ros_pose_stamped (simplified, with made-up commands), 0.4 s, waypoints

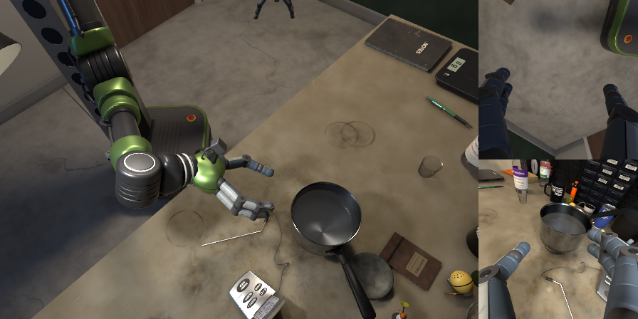R 540 -713 1038, 92 -19 -35, -9 -95 29, 82, tips 0 -50 146, 12 49 147, -12 49 147. L 600 220 785, 0 0 -100, -100 0 0, 126, tips 0 75 145, 12 -74 147, -12 -74 147. Camera 542 -1003 1602, -8 54 -84, 100 1 -8
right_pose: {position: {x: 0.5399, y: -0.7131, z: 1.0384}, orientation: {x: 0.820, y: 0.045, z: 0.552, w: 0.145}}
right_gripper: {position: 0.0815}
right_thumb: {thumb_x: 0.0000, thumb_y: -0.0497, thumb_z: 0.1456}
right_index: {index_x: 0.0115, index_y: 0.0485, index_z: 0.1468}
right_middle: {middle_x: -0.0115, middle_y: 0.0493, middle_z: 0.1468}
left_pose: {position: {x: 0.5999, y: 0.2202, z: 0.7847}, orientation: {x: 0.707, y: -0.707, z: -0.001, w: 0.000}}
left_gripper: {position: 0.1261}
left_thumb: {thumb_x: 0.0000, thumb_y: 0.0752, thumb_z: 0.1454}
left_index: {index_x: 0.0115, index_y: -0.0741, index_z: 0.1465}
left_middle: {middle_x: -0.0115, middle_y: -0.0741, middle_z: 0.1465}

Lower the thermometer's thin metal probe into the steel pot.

right_pose: {position: {x: 0.5325, y: -0.7129, z: 1.0216}, orientation: {x: 0.761, y: 0.316, z: 0.530, w: 0.199}}
right_gripper: {position: 0.0434}
right_thumb: {thumb_x: 0.0000, thumb_y: -0.0297, thumb_z: 0.1301}
right_index: {index_x: 0.0115, index_y: 0.0288, index_z: 0.1310}
right_middle: {middle_x: -0.0115, middle_y: 0.0288, middle_z: 0.1308}
left_pose: {position: {x: 0.6001, y: 0.2199, z: 0.7846}, orientation: {x: 0.707, y: -0.707, z: -0.001, w: 0.001}}
